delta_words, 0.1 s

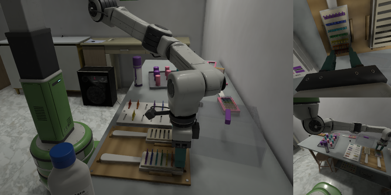R 84 418 444, 0 100 0, 15 0 99, 42. Base. Camera 1314, -1 45 89, 100 3 0

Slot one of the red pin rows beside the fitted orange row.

R down 1 tipaway 0 open 12
